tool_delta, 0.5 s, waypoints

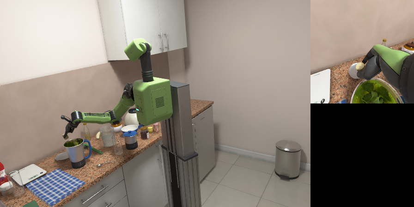R -714 609 1499, -56 82 -10, -19 -1 98, 13, tips 15 28 124, 15 67 125, 6 44 68, -10 41 60. Base. Camera 1703, -3 29 96, 99 11 0

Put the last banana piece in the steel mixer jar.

R436434509516486476487t500503499i500496499m500500500r500500500 B500500500
